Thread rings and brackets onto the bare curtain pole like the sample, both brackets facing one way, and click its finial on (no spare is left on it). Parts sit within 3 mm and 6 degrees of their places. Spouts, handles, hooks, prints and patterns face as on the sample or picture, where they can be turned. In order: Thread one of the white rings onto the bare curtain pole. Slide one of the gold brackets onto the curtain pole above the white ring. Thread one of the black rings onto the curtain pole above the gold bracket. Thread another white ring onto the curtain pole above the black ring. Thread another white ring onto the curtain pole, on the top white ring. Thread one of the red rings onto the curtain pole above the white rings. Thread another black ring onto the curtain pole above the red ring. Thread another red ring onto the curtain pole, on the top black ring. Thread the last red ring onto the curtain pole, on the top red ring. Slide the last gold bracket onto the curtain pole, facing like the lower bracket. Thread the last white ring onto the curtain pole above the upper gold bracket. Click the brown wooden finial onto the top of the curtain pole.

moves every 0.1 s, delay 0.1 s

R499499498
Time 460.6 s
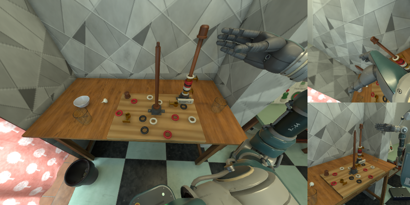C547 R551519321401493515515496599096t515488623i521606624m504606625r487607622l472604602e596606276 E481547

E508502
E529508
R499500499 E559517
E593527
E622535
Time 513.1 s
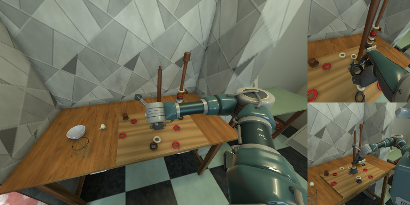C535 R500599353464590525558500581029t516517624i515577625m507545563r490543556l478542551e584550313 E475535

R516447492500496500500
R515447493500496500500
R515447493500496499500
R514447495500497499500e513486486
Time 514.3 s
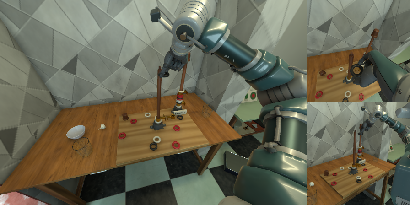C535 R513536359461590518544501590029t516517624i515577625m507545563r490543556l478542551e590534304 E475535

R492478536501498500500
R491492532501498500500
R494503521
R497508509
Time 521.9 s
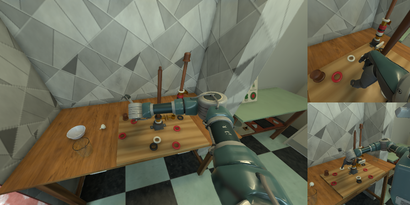C535 R480621380469589535576500565044t515506625i515587626m507544574r490540566l478539560e552563326 E475535

R506525544501510501500
R514527540501510501500
R519526532502509500500
R520522522502507500500
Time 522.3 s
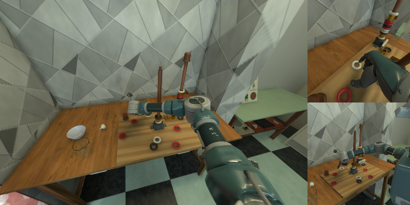C536 R484632398474588539585501553044t515506625i515587626m507544574r490540566l478539560e543569326 E475535

R516517512501504500500
R511511506501502500500
R505506502501501500500
R502502500
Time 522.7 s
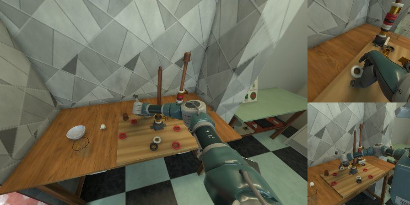C536 R489639403477588542587500549044t515506625i515587626m507544574r490540566l478539560e543572326 E475535

hold
hold
R501505499t500502500i500498500
R502511499t500504500i500496500
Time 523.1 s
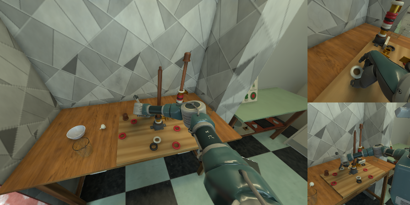C536 R490640404477587542588500548044t515506625i515587626m507544574r490540566l478539560e543573326 E475535

R501512499
R500508499t500504500i500496500
R500504499t500504500i500497500
Ri501496500
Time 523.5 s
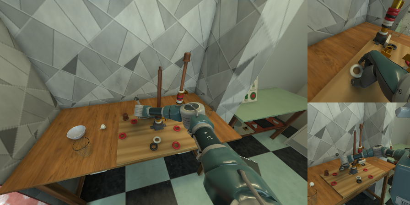C535 R490643404476587543587500549039t516509624i515583626m507544574r490540566l478540560e542575326 E475535

Rt500508500i501492500m500500498r500500498l501500498
Rt500512499i501488499m500500497r500500497
Rt500513499i501488499m500500497l501500497
Rt500514499i500490499m500500497r500500497
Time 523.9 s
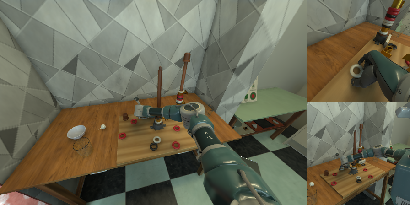C535 R490643404476587542587500549032t516513624i516575625m507544571r490540564l479540557e542575326 E475535

Rt499507500i499498500m500500497r500500497l501500498
R501501499t499509499i500496499m500500497r500500497l500500498
R501500499t499510499i500495499m500500497r500500497l500500498
Rt499511499i500493499m500500497r500500497l500500498
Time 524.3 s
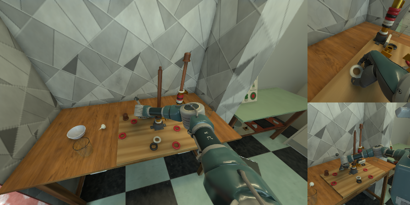C535 R490643404476587542587500549031t516514624i516574625m507544568r490540561l479540555e543575326 E475535

Rm500500497l500501498
Rm500500497r500501498l500501498
Rt500511499l500501498
R501499499
R501496499m500501498r499501499l500501499
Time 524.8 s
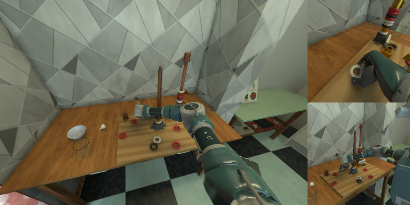C535 R490643404476587542587500549030t516514624i515574625m507544564r491541558l479541552e543574325 E475535

R500486499
R498473500
R495460501i501491499r500501499
R493452503
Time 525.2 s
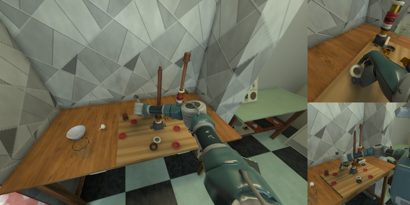C536 R490635404477588542588500548029t516515624i515575625m507545562r490542557l478542551e544570326 E475535

R489447505500499500500
R488445506500498500500
R488444505500496500500
R490443504500495500500
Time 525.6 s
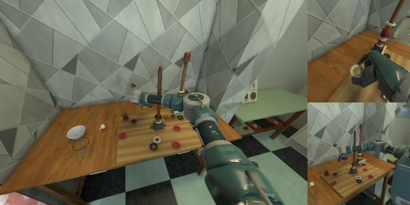C536 R486613407476588542586500550029t516515624i515575625m507545562r490542556l478542551e543560327 E475535

R493443502500495500500
R495443499500494500500
R499442496500493500500
R502442493501492500500
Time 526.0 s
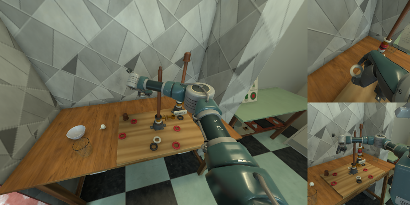C536 R483589407472588539582500557029t516515624i515575625m507545562r490542556l478542551e544549326 E475535

R505443490501491500500
R508444488500490500500
R510445486500490499500t499509499r500501499
R513447483500490499500
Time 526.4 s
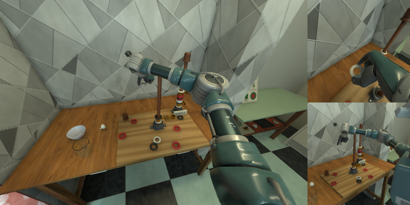C536 R485566404467587535573500568029t516515624i515575625m507545562r490542556l478542551e552539323 E475535

R515449481500489500500
R518451479500489500500
R521453476500489500500e526483486
R523456472500488500500e529487485
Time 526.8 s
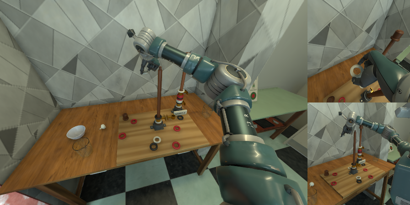C536 R491547397463588531563500577029t515516624i515575625m507545562r490543556l478542551e559534320 E475535

R527460468500488500500
R529467466500488500500
R529479467500490500500
R525491470500491500500
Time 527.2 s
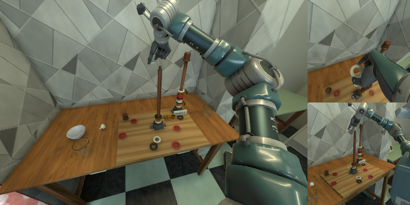C535 R502530384458587524549500587029t515516624i515575625m507545562r490543556l478542551e572529314 E475535

R517501479499494500500
R509507487
R502507494
R500504497
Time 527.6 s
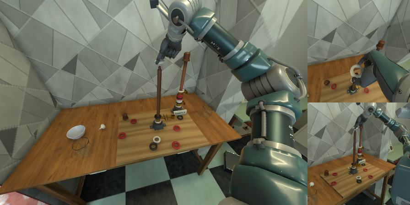C535 R510529375455587520541500591029t514516624i515575625m507545562r490543556l478542551e582532309 E475535

R500501498500499500500
hold
hold
hold
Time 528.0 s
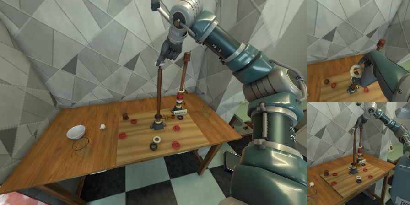C535 R510531375455587519540500592029t514516624i515575625m507545562r490543556l478542551e583533309 E475535

R498508499t501509499
R498517499
R499522499
R500525498
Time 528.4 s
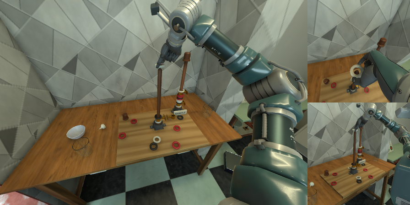C535 R510534375455587519540500592029t515516624i515575625m507545562r490543556l478542551e584535309 E475535

R500534498
R499542498
R499548498
R499550498e512517494
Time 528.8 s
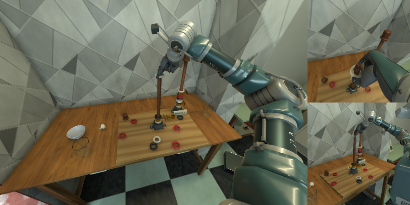C535 R510551375456587519540500592029t515515624i515575625m507545562r490543556l478542551e589543307 E475535

R500552499e512515493
R500552499
R500552498
R499552498
